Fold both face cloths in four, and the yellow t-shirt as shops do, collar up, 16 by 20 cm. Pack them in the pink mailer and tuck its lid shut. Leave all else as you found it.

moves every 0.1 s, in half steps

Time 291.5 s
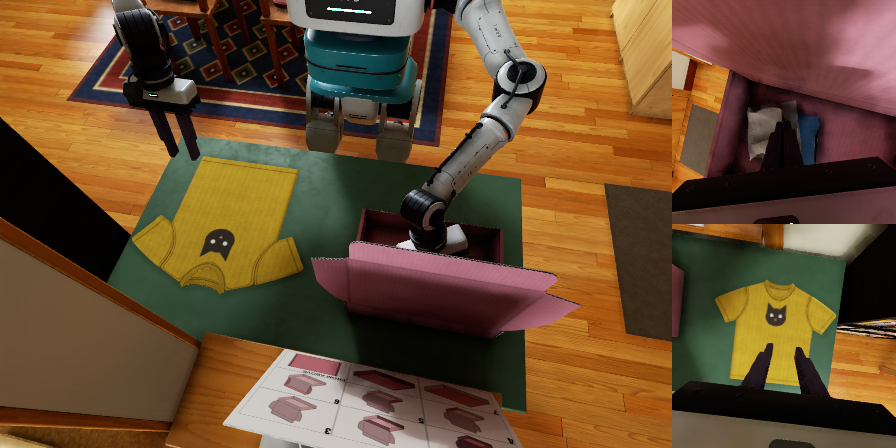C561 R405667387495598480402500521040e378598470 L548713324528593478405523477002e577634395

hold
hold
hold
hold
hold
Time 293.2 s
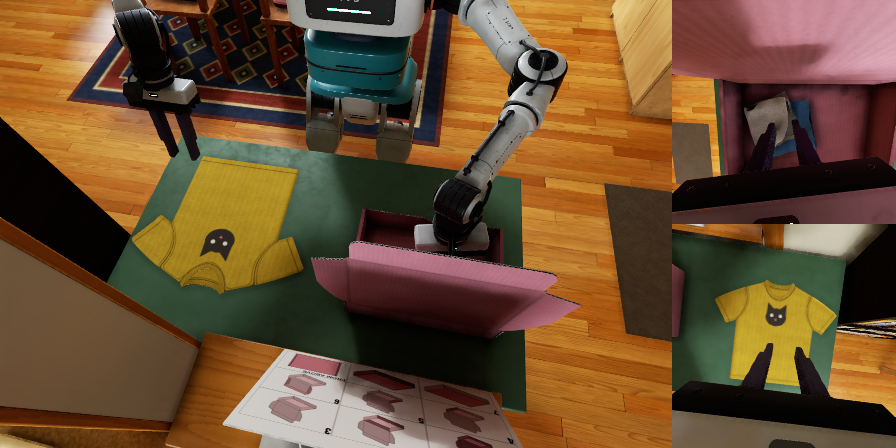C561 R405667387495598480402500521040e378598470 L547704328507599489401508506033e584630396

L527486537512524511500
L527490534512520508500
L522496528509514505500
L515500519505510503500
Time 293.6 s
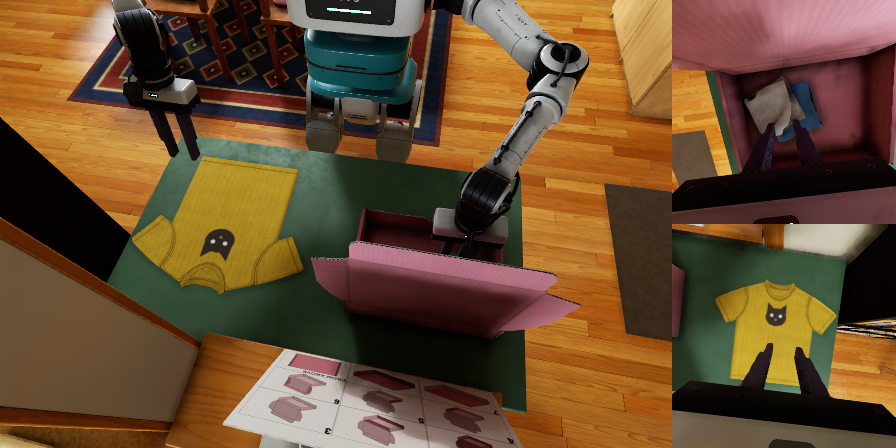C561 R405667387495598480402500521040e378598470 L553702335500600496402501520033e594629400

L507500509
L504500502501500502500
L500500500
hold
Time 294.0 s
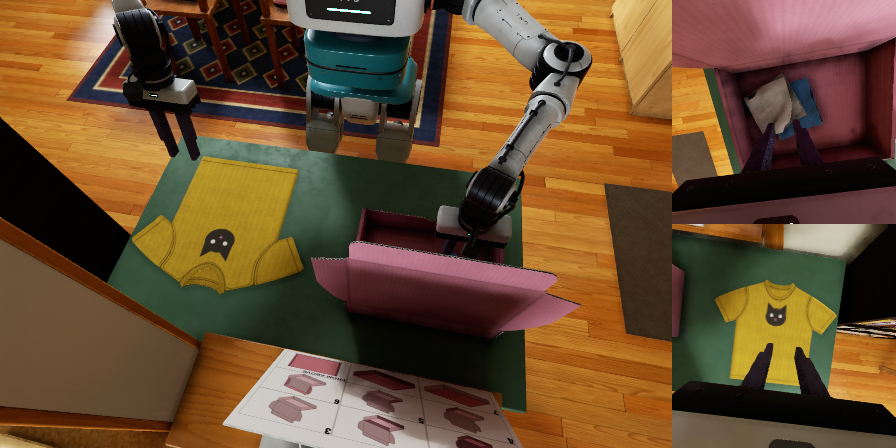C561 R405667387495598480402500521040e378598470 L554702336499600496402500521033e596630401

hold
L499502506500506497500
L500504510499512496495
L502508516498518494500
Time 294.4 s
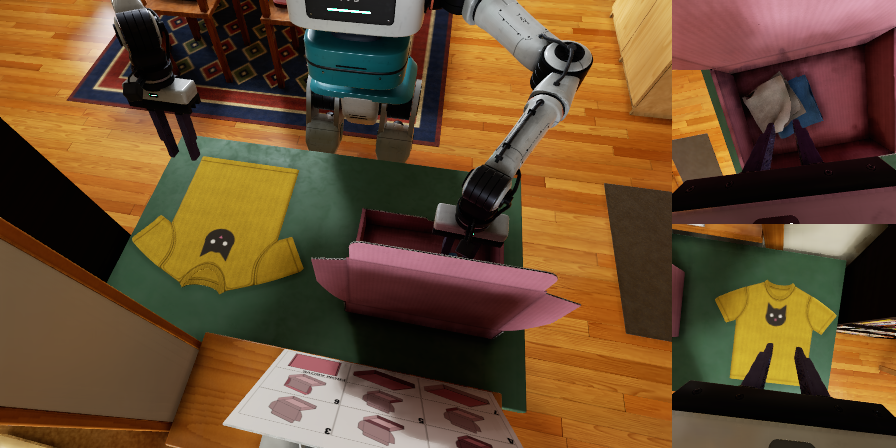C561 R405667387495598480402500521040e378598470 L553702337501600496404502527033e596630401

L503514520499524493492
L502522522500528490500
L502526519500530490493e503498500
L501528514498530491500
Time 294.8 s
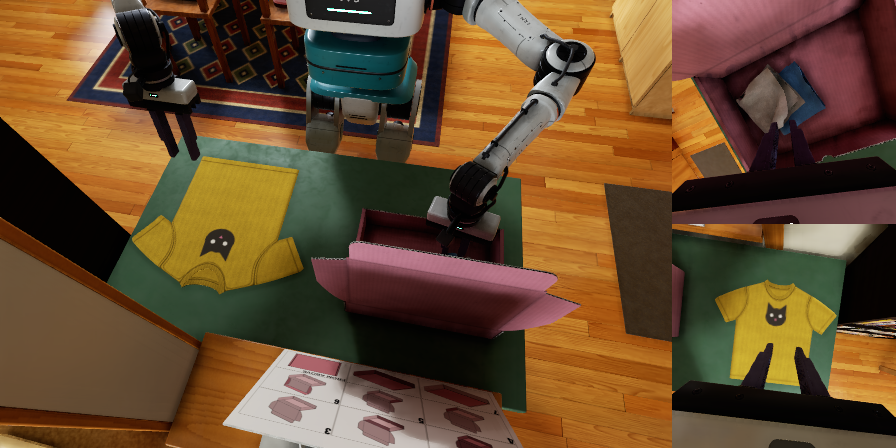C561 R405667387495598480402500521040e378599470 L554707342507600494412509547021e598630402

L500530510498528491500
L501534507499522493500
L500538503501516494500
L503540500500510497500
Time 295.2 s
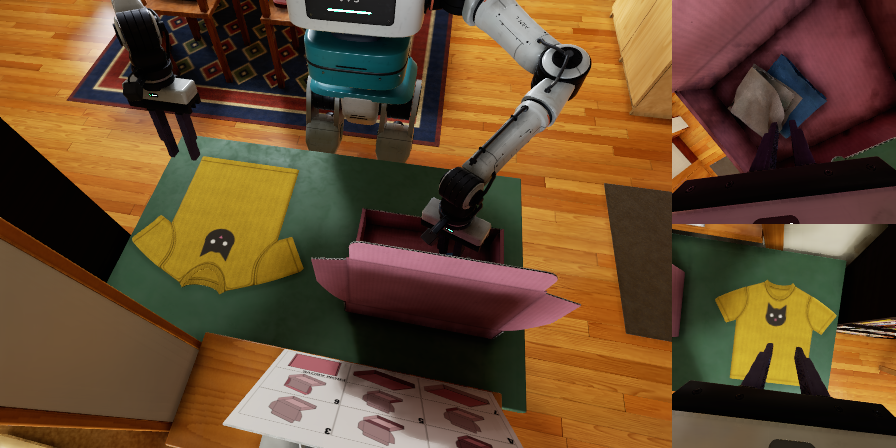C561 R405667387495598480402500521040e378599470 L554715343511599492421514560021e597632401

L503540500500502500497
L503532500
L502520499
L502510499
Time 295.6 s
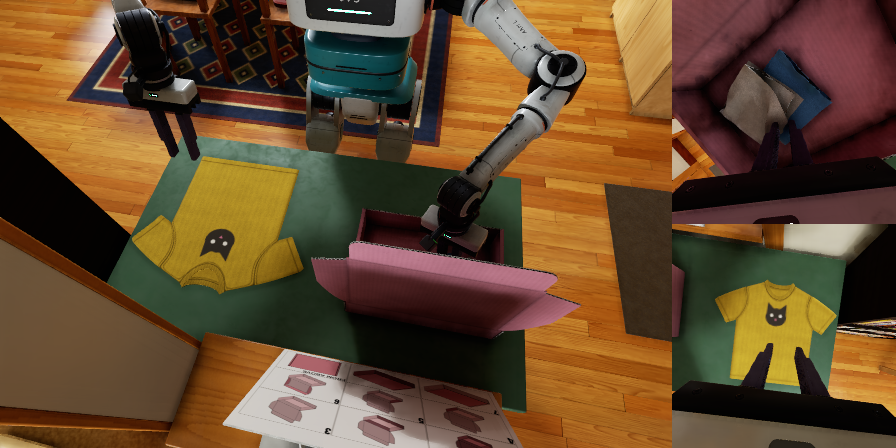C561 R405667387495598480402500521040e378599470 L555721343511599492421514560018e597636401

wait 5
L500500500500500500492
hold
hold
hold
hold
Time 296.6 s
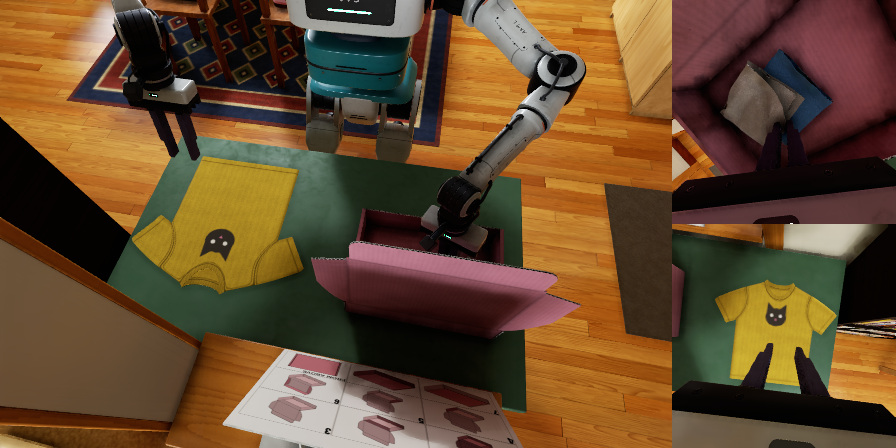C561 R405667387495598480402500521040e378599470 L555721343511599492421514560010e597636401

hold
L498502501500500500495
L497500502500500500495
hold
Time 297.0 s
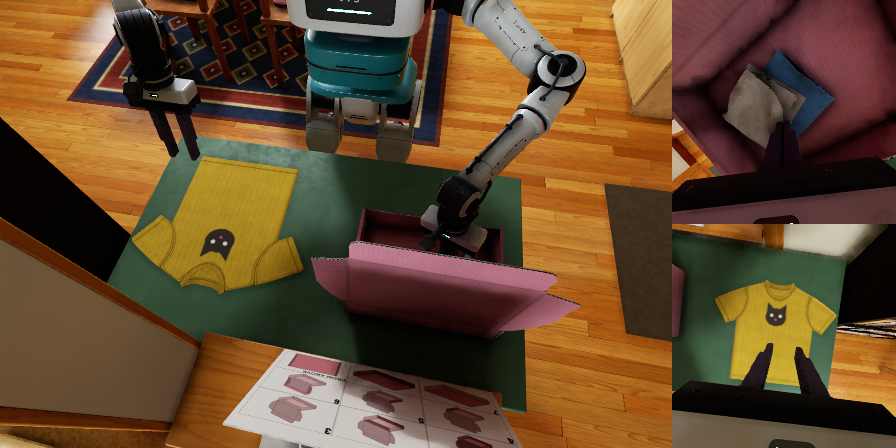C561 R405667387495598480402500521040e378599470 L554721343511599492421514560002e597636401

L497498502
L497498502
hold
hold
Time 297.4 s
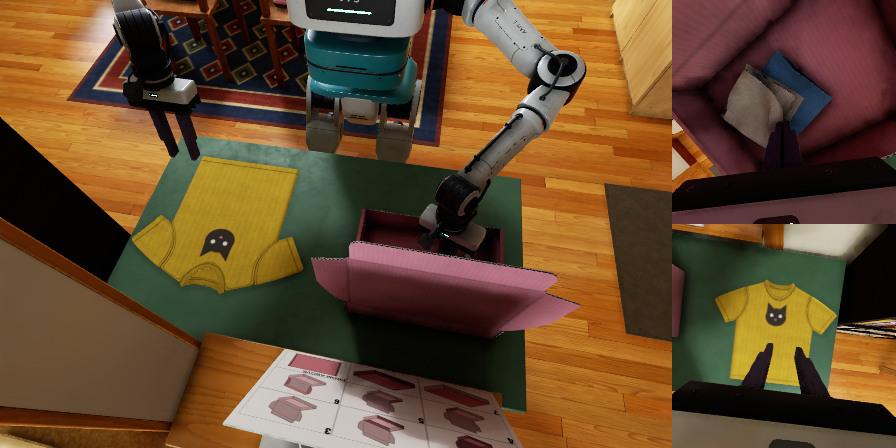C561 R405667387495598480402500521040e378599470 L554721343511599492421514560002e597636401

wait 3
L497498500500498500500
L494494499500494500500
L493486501500488500500
L491484502500484500500
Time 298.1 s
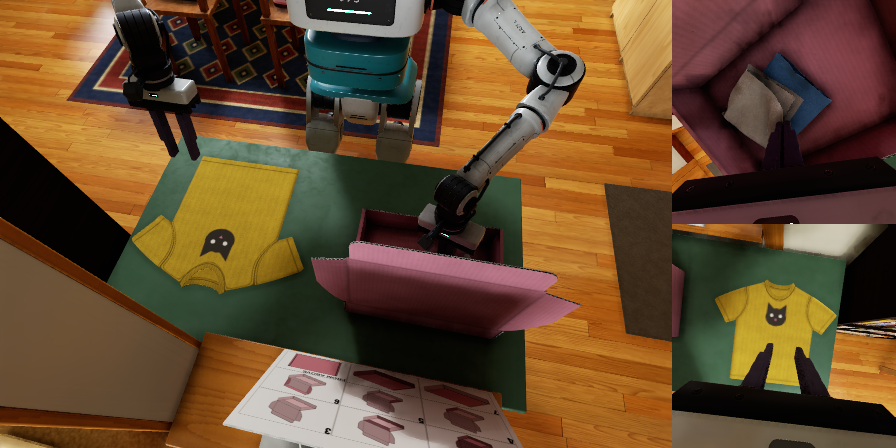C561 R405667387495598480402500521040e378599470 L553720343511599492419514557002e596635401

L490484500499484498500
L490486500499486498500
L493488501500490500500
L497492500500494500500
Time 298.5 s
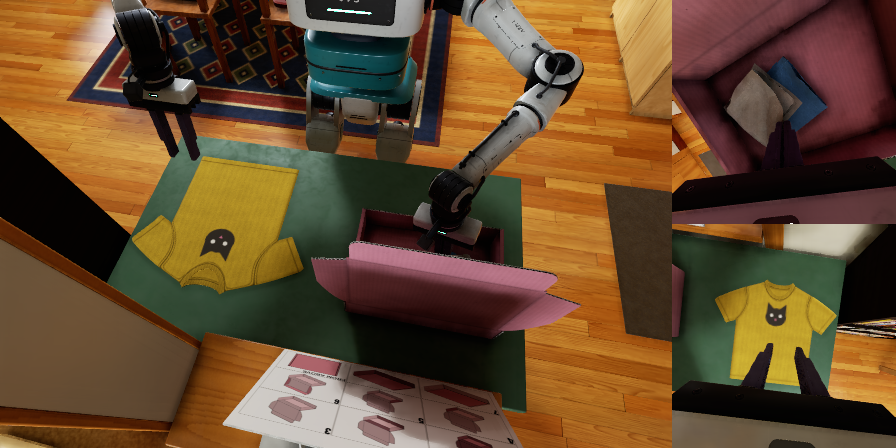C561 R405667387495598480402500521040e378599470 L551716344513599493413514547002e594634400

L499496498500496500500
hold
hold
hold
L497502500499496498500
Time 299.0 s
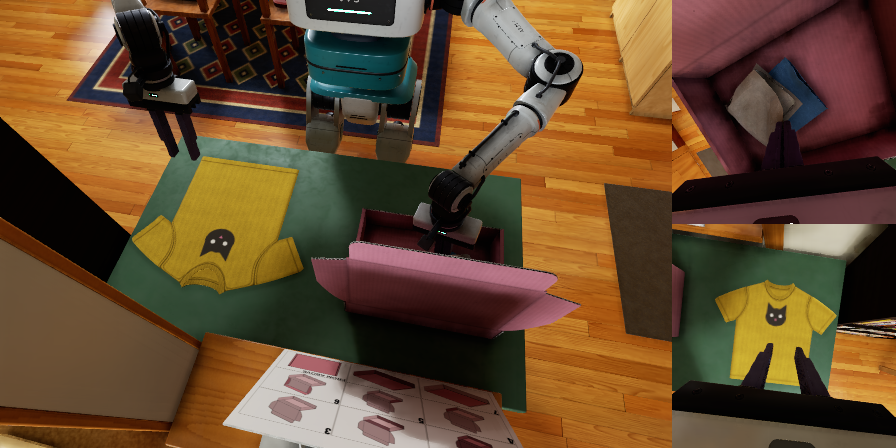C561 R405667387495598480402500521040e378599470 L551716343513599493412514546002e594634400

L494502499498490497500
L492500499495484494500
L489500496494478489500
L488500494493476488500e467494488
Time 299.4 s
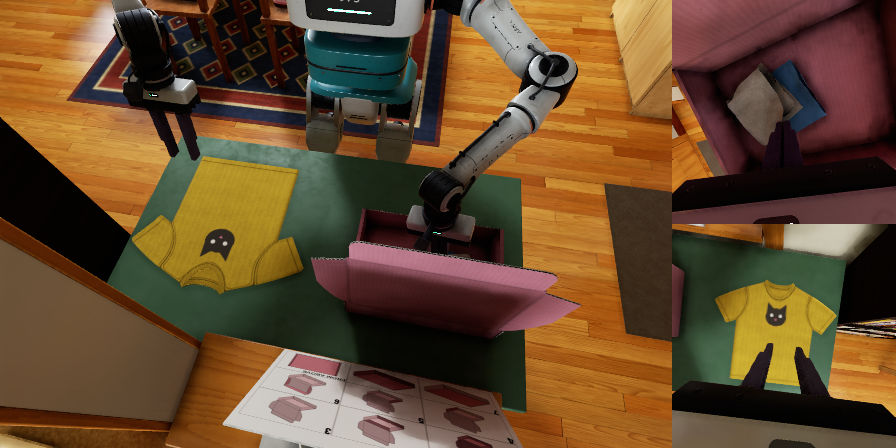C561 R405667387495598480402500521040e378599470 L549716343518598492408520534002e590634398

L486502496491476489500e468494489
L488502497493476491500e464498487
L488502497494476489500
L489504496493476488500
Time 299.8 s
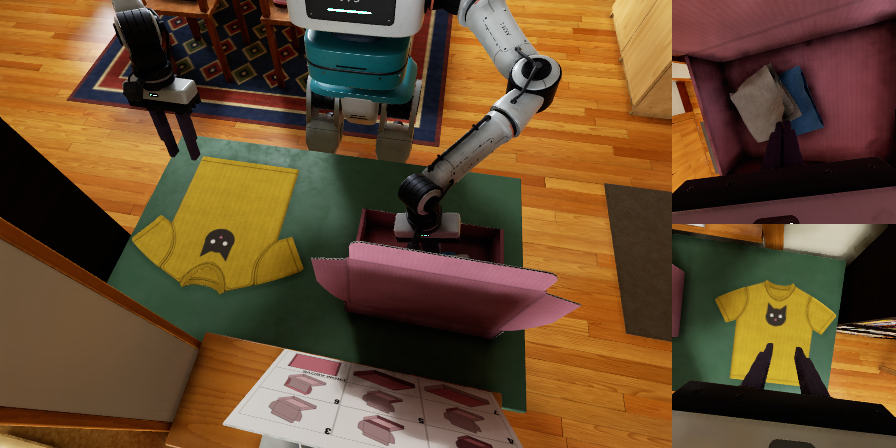C561 R405667387495598480402500521040e378599470 L546716342528596491406529516002e582634396

L489504496493476485500
L490508497493478485500
L490510497496478485500
L492510496496480485500
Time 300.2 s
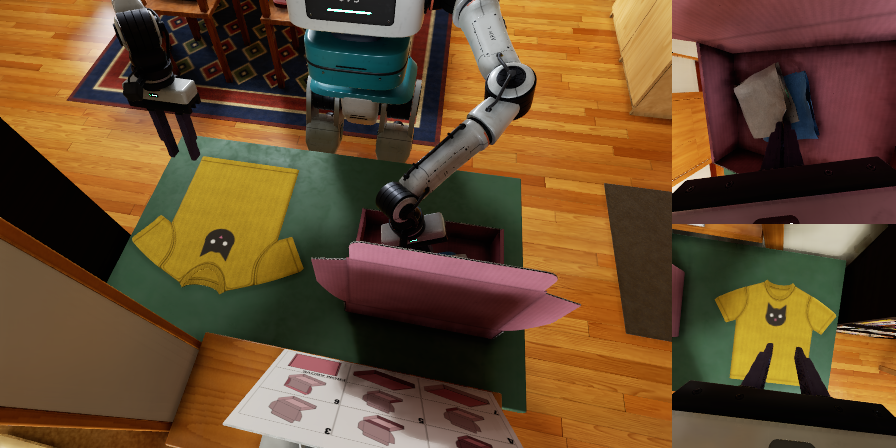C561 R405667387495598480402500521040e378599470 L544718341540592493408540498002e571636394

L492510496494482487500
L493508498495488491500
L496506498498492494500
hold
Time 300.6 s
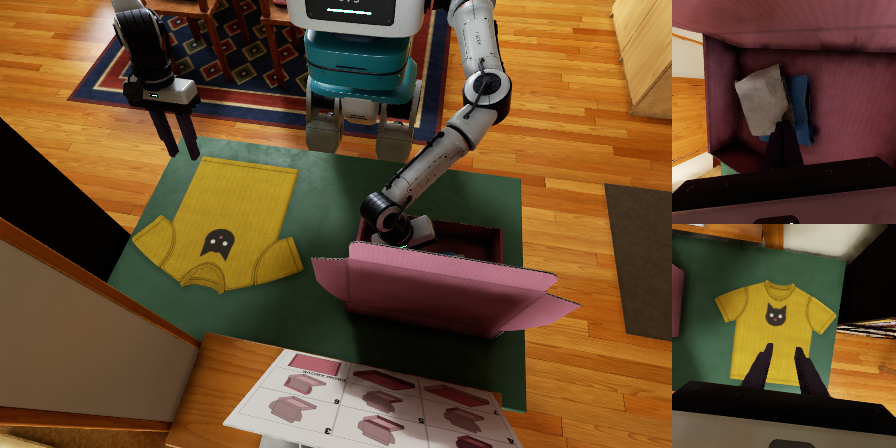C561 R405667387495598480402500521040e378599470 L543720341547588495412546487002e563639394

hold
hold
hold
hold
L494498499500500500514
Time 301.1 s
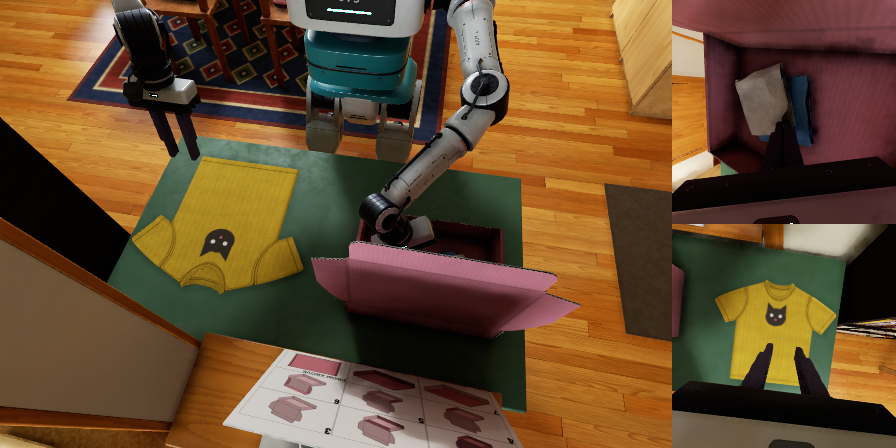C561 R405667387495598480402500521040e378599470 L543720341547588495412547487002e562639394

L489496499500500500517
L477486500
L470474501500500500520
L474470500501498507500
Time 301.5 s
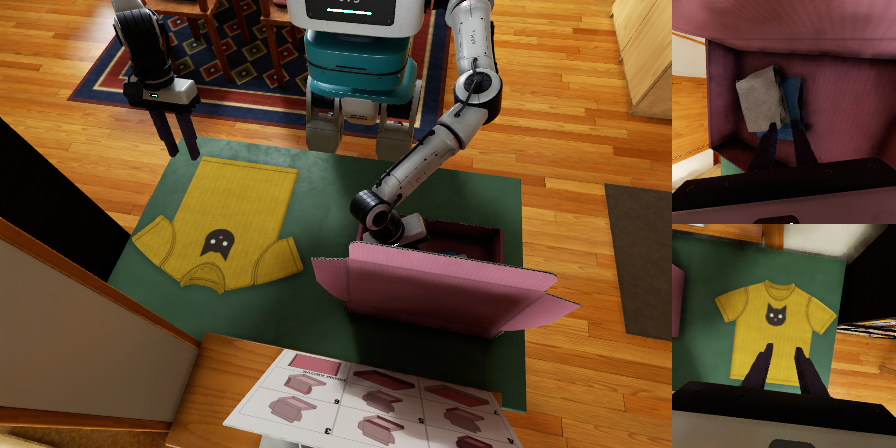C561 R405667387495598480402500521040e378599470 L537716341547588495412546487025e559638394

L488472497501498514508
L499476493501498520500
L505476491501498524509
L513476490502498529500
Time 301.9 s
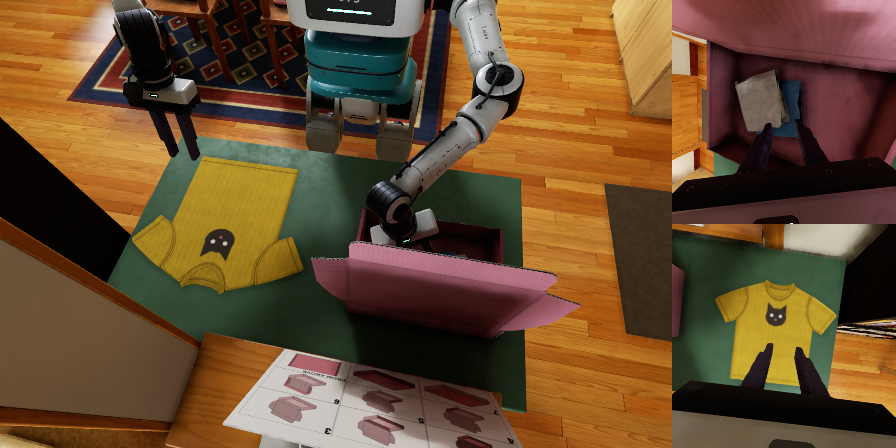C561 R405667387495598480402500521040e378599470 L537710339532595497406531486042e567634393

L518478488502498529508
L527480486502498529500e563486509
L533482484502498529507
L538484483503498526500
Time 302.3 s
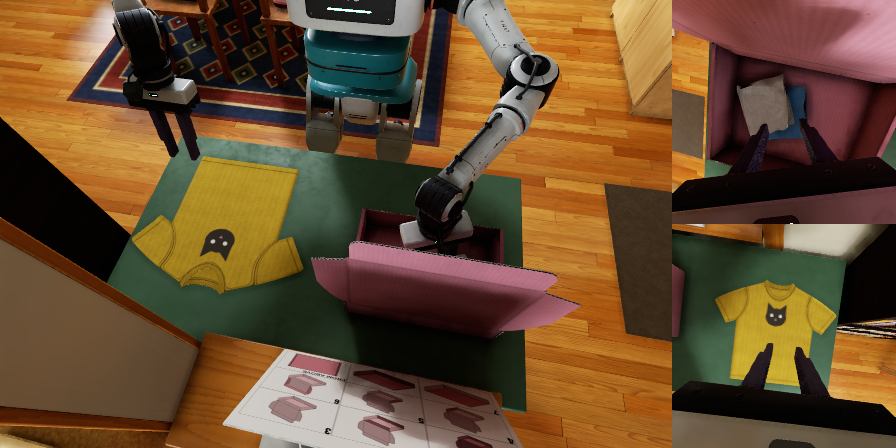C561 R405667387495598480402500521040e378598470 L543706336513599498402513485057e581631395

L540490483502498522503
L534492485502498516500
L524494491500498510500
L512498496
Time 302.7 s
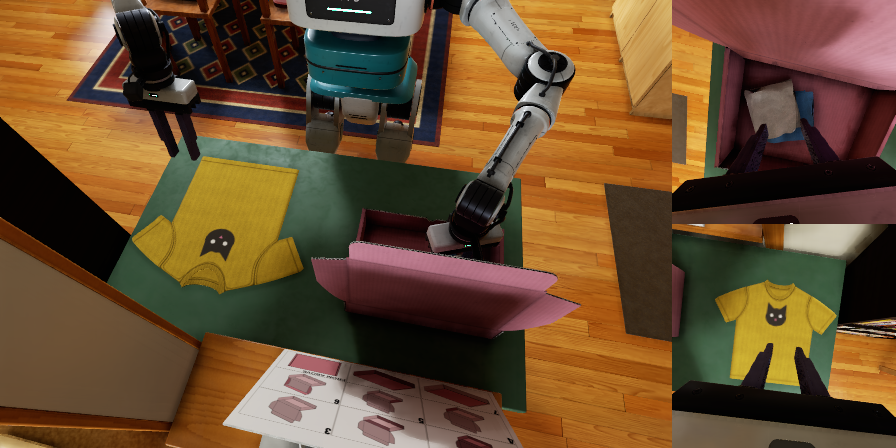C561 R405667387495598480402500521040e378598470 L550704333500600500401500483060e588632398

hold
L500500500500500500500
hold
L501504502500500500494
L504524505
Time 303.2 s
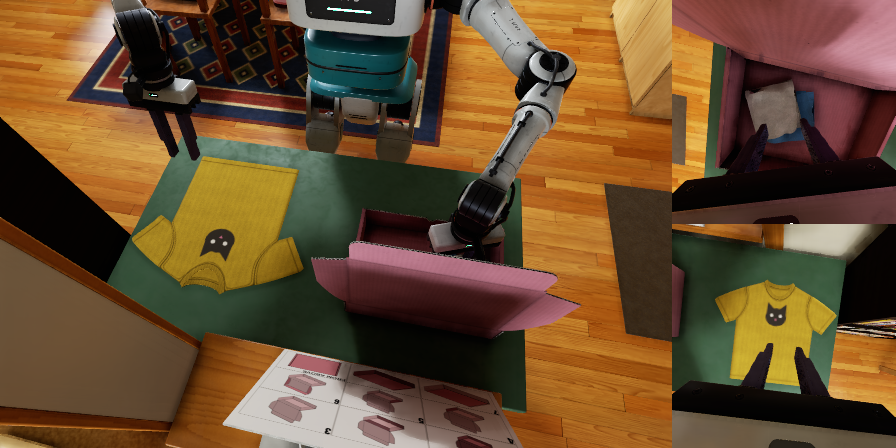C561 R405667387495598480402500521040e378598470 L550704333500600499401500483060e589632398

L509546508503500500488
L509556508
L505556506
L502556503
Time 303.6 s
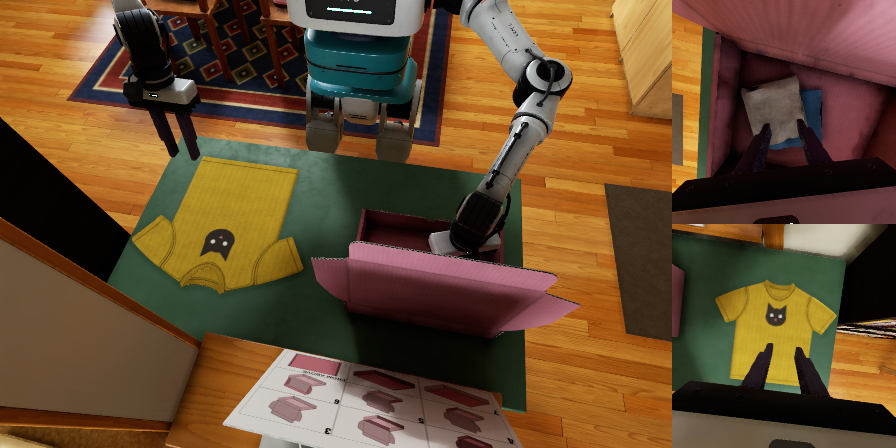C561 R405667387495598480402500521040e378598470 L552715335500600501401500483048e590638399

L501552502
L500532500
hold
L500500500
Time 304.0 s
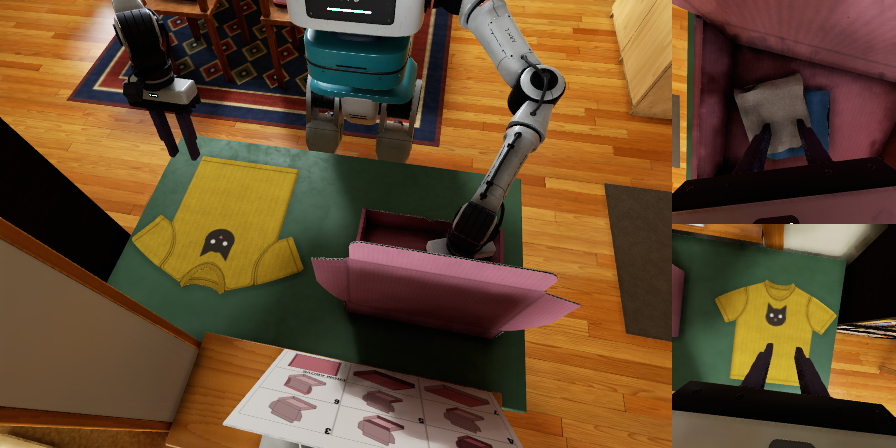C561 R405667387495598480402500521040e378598470 L552723335500600501401500483048e589641399

L500500500
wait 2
L500502500
L500504500
L500504500
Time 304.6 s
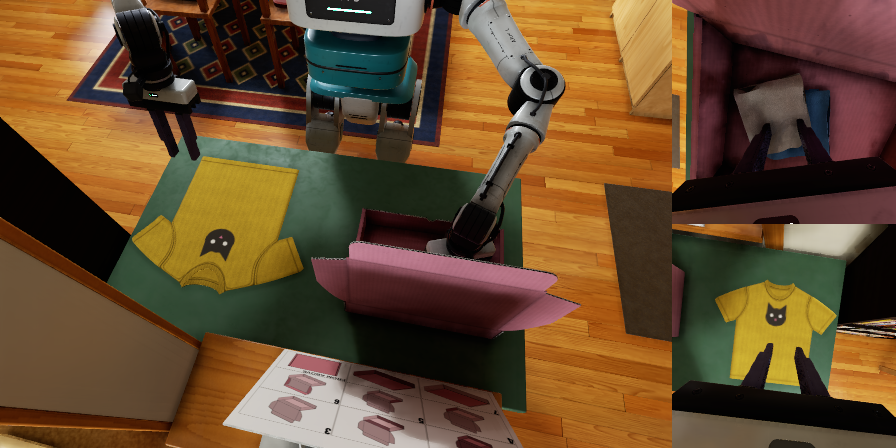C561 R405667387495598480402500521040e378598470 L552723335500600501401500483048e589641399

L500504500
L500506500
hold
hold
hold
L500504500
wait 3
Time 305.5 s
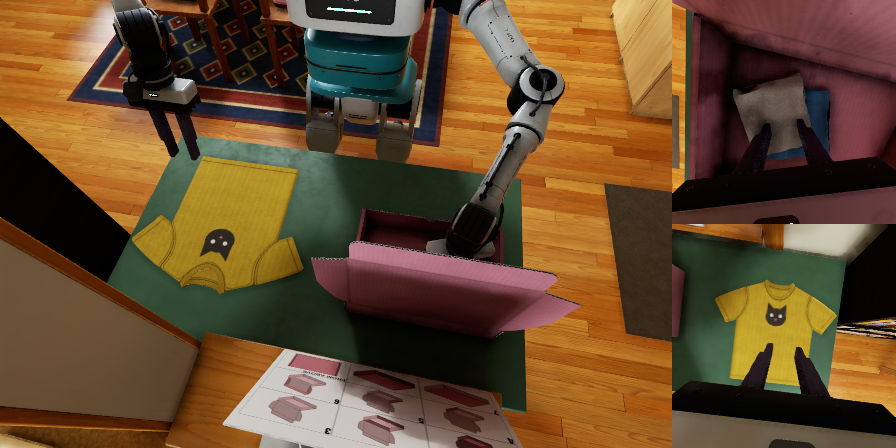C561 R405667388495598480402500521040e378598470 L552723335500600500401500483048e589642399

L503504500500504500500
L506504501500510500500
L510506500500514500500
L511506501500518500500
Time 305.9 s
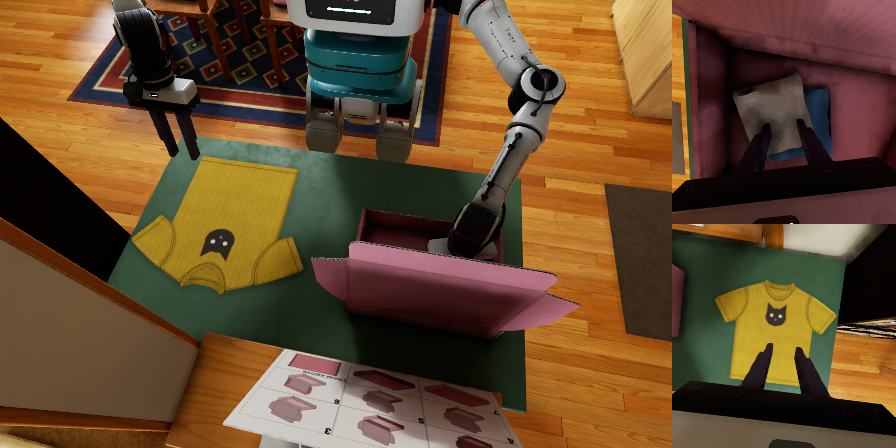C561 R405667388495598480402500521040e378598470 L553724335499600500400499491048e589642399

L513504500502518499500
L514504502500518497500
L514506502499518498500
L514506502500520500500
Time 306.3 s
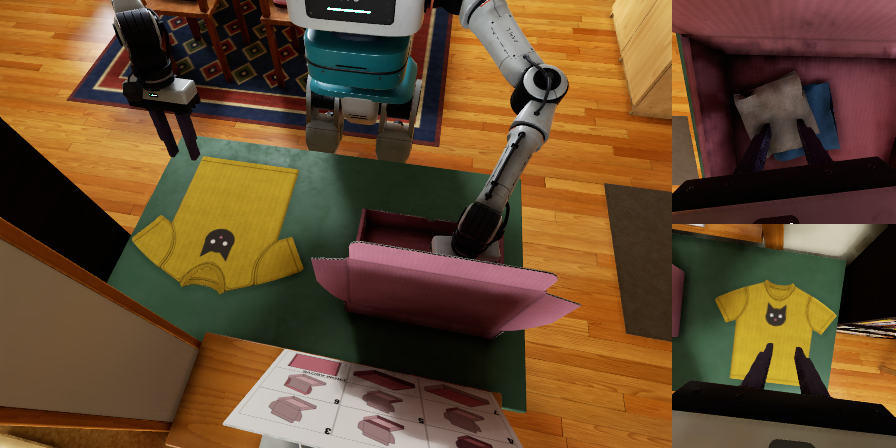C561 R405667387495598480402500521040e378598470 L555724335500600500400500503048e591642400

L514504502502520499500
L513506500500518497500
L513506500499516498500
L511506501502512499500
